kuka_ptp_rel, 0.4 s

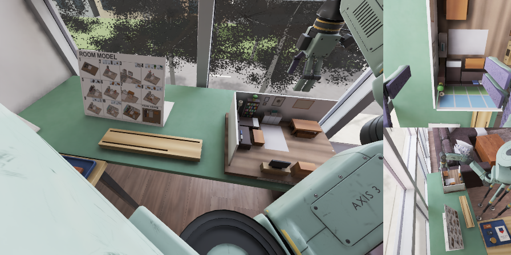R joints 35 113 -76 63 105 -112 -80, 808 2 249, 0 0 -100, -91 -42 0, 107. Torso joints 566. Base. Head 34 48. Camera 221 44 514, 55 37 -74, 56 -83 0

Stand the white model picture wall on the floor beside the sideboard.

PTP_REL {A1 2.55, A2 -0.11, A3 1.36, A4 3.38, A5 0.76, A6 -0.20, A7 1.28}
GRIP(120.0)
